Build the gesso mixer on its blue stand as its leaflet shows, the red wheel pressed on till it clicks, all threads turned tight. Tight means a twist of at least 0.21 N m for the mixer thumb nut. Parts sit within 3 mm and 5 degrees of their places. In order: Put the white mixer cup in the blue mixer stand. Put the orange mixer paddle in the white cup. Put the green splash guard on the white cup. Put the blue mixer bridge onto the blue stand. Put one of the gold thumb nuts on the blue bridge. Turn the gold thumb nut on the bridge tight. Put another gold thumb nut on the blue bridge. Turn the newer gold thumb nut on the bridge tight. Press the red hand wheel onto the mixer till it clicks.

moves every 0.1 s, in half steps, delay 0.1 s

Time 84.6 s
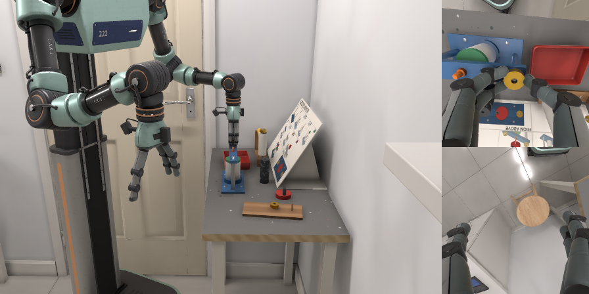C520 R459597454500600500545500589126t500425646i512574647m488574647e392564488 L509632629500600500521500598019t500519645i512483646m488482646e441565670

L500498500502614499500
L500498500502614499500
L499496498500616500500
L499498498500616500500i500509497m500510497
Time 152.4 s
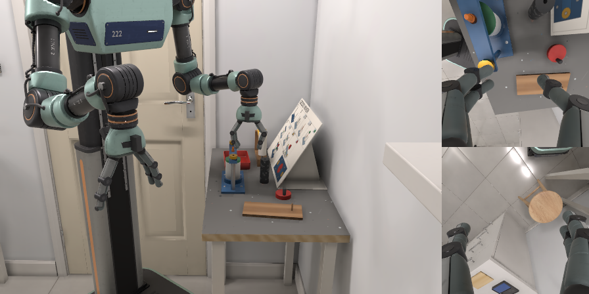C520 R448597442500600500563500577126t500425646i512574647m488574647e389564489 L527623584500600500597500477069t500544646i512457647m488458647e471573636

L581570482500490500500
L577582483499490499500
L573584485499492499500
L563580486500494497500
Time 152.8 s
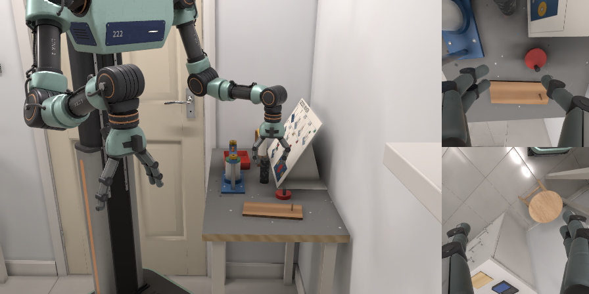C520 R448597442500600500563500577126t500425646i512574647m488574647e389564489 L545639580499600500599501485073t500546646i512455647m488456647e484571626

L554572488500494497500
L530542494
L507512499
hold
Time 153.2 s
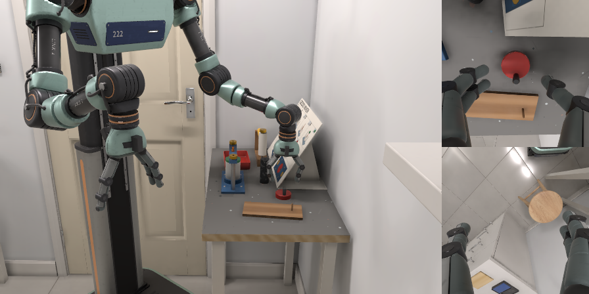C520 R448597441500600500563500577126t500425646i512574647m488574647e389564489 L555651578499600501599501488073t500546646i512455647m488456647e491569619

hold
hold
hold
L501500499
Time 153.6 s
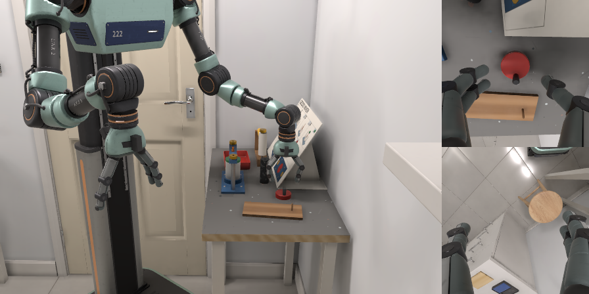C520 R448597442500600500563500577126t500425646i512574647m488574647e389564489 L555651578500600500599500488073t500546646i512455647m488456647e491569619

hold
hold
hold
L496534501
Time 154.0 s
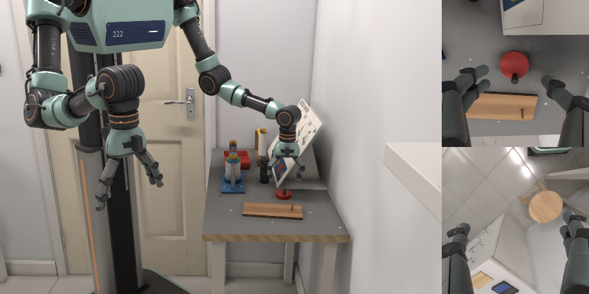C520 R448597442500600500563500577126t500425646i512574647m488574647e389564489 L555651578500600500599500488073t500546646i512455647m488456647e491569619

L497568500499500499500t500496500i500504500m500504500
L497570500t500495500i500505500m500505500
L500552500
L499526501t500499500i500501500m500501500
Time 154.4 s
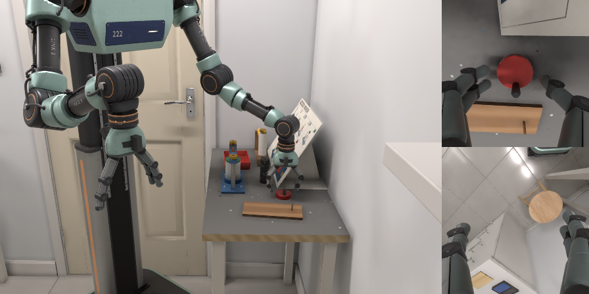C520 R448597442500600500563500577126t500425646i512574647m488574647e389564489 L555664578500600500599500488067t500543646i512458647m488459647e495566612

Lt500492499i500506499m500506499
Lt500498500i500502500m500502500
Lt500491499i500507499m500507499
Lt500483497i500514498m500514498
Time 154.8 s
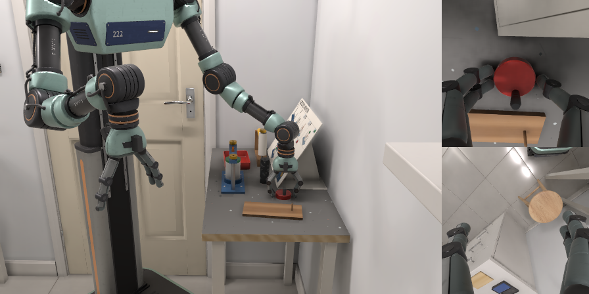C520 R448597442500600500563500577126t500425646i512574647m488574647e389564489 L554666578500600500599500488058t500538645i512463646m488463646e495566612

Lt500495500i500505500m500505500
Lt500500501i500500501m500500501
Lt500489498i500508499m500508499
Lt500477493i500517496m500517496
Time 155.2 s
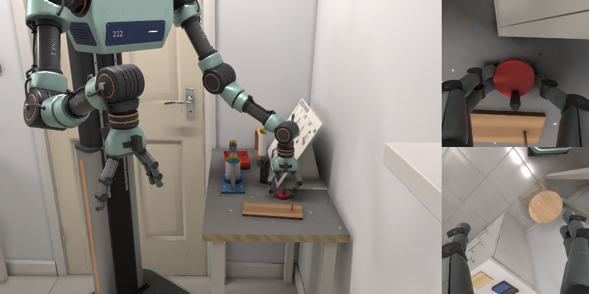C520 R448597441500600500563500577126t500425646i512574647m488574647e389564489 L555666578500600500599500488051t500534646i512465647m488466646e495566612

Lt500470489i500523494m500523494
Lt500472490
Lt500472490i500524494m500523494
hold
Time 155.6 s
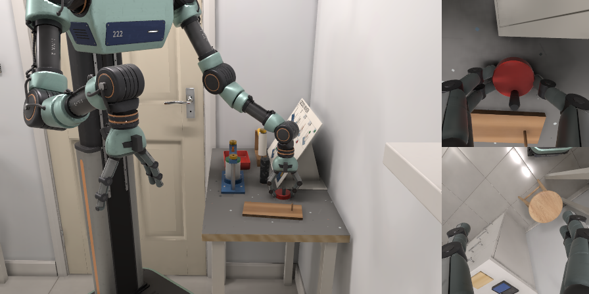C520 R448597442500600500563500577126t500425646i512574647m488574647e389564489 L555666578500600500599500488046t500531645i512467646m488468646e495566612

hold
hold
hold
L497496503
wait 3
L496464504
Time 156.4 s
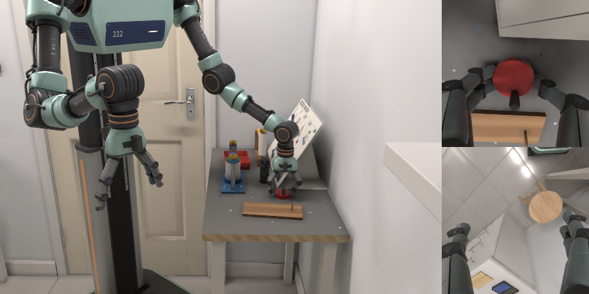C520 R448597442500600500563500577126t500425646i512574647m488574647e389564489 L554665578500600500599500488046t500531645i512467646m488468646e495566612

L490432507
L473414514
L458414522
L448414532
